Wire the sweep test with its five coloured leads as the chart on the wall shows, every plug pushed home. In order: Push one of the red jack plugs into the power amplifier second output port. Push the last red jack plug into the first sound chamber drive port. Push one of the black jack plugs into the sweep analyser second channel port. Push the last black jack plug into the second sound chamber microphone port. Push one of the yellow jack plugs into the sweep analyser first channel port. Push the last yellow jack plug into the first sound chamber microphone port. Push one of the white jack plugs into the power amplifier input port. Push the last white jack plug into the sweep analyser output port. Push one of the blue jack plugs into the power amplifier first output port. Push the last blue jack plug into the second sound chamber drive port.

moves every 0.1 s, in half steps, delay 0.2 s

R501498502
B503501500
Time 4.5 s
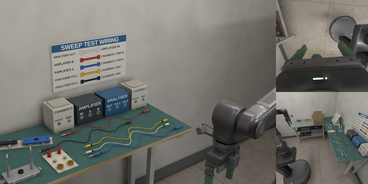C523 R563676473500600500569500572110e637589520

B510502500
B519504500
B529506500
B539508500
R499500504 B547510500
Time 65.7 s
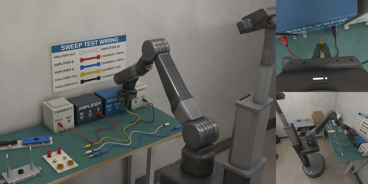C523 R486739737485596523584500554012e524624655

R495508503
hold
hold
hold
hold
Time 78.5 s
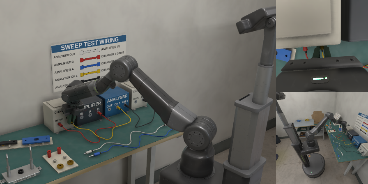C523 R416742695482596523579500561012e489639631

hold
hold
R503490497
R508470492
R514456484500492500500
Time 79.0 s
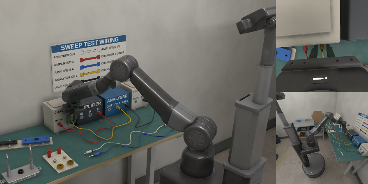C523 R416742694482595524579500561028e489639631

R518458475500478500500
R522468465498468501500
R526476456498464501500
R527482454499464498500
R527488452499464498500
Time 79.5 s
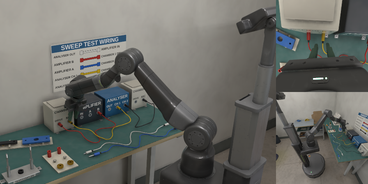C523 R420733688478595520567500574028e494629628

R528494451499464498500
R528498451498464501500
R528500449498464501500
R528498449499464498500
R528498449499464498500
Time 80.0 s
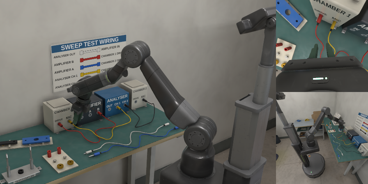C523 R427731675473596511538500592028e501620623

R528500451499464498500
R529502453499464498500
R528502451499464498500
R528502451500464500500
R527502452500464500500
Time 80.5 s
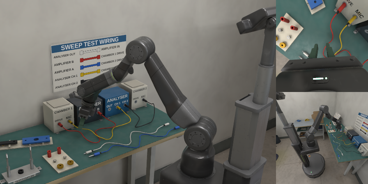C523 R435732661473596502505500600028e506614618

R527506452499464498500
R528510451499464498500
R527514454499464498500
R525518454500464500500
R524524458500464500500
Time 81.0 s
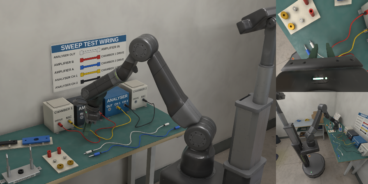C523 R442734648474596493471500596028e509610615

R521530463499466498500
R518532473499470498500
R513530480500478500500
R509520487500486500500
hold
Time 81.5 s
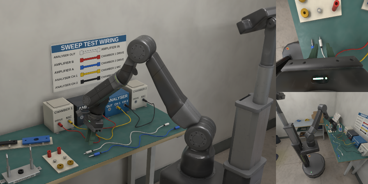C523 R447741639479597486443500582028e507611613

hold
hold
R502510501
R502524501
R500534500
R500534500
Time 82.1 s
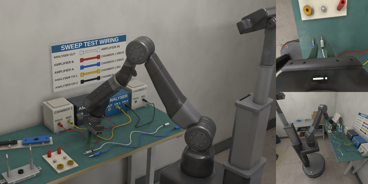C523 R447744638479597485440500580028e505613614

R502528499
R502518499
R502510499
hold
hold
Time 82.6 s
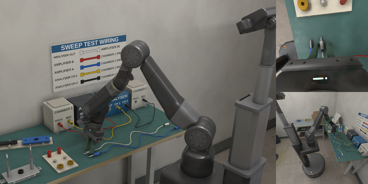C523 R447752638479597485440500580028e500618615

R502496499500500500472
hold
R502498499
hold
hold
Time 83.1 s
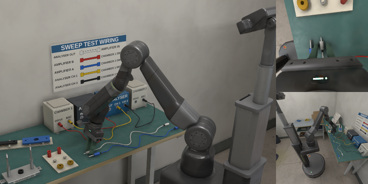C523 R447753638480597485440500580028e500618615

hold
R502496501500502500500
R503480503500506500500
R502460506501512502500
R501446510501522502500
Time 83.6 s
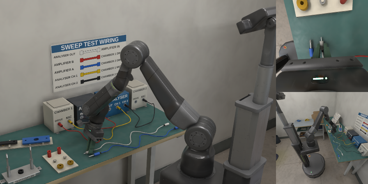C523 R447752638480597485441500581012e500618615

R499440519500532500500
R498444532498536501500
R495454543498538501500
R495464553500540500500
R494474557500540500500
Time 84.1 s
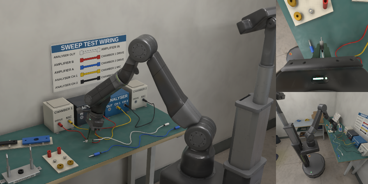C523 R446738644475596490464500593012e508610614

R493482562501538502500
R492490564502538501500
R492496564502538499500
R494498564500538500500
R492500564501538502500
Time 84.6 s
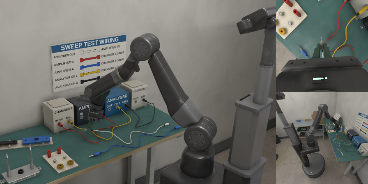C523 R444733660474596500500500600012e510610618

R492500564501540502500
R494502564500540500500
R494500564502538499500
R494500564502538501500
R492502564501538502500
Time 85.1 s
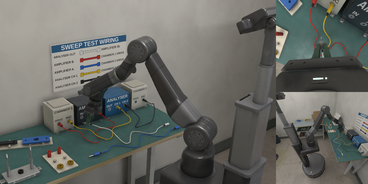C523 R442734678475596509536500593012e507615624

R492506564500538500500
R490510563502538499500
R488518555502538499500
R484524550501536502500
R485528537501528502500
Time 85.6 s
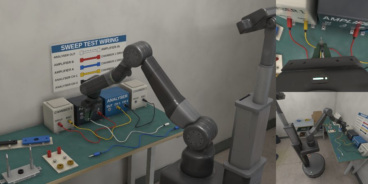C523 R439736695480596518567500575012e503622632

R488526524500518500500
R494514510502508499500
hold
R501496498501500502500
hold
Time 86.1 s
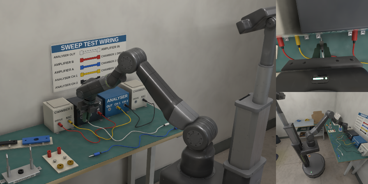C523 R435742702484596522579500561012e498631636

hold
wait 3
R499498498
hold
hold
hold
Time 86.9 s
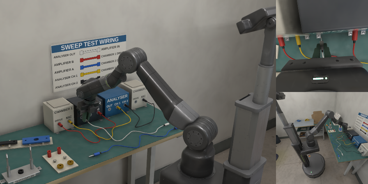C523 R435742702483596522579500561012e498631636

R501498504
R498498507
R494500510
R491498513
R490498515
R488498518
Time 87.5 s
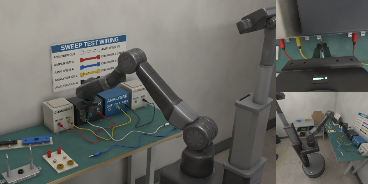C523 R434742704483596522579500561012e497632637

R487498520
R485498521
R487500520
hold
R494500510
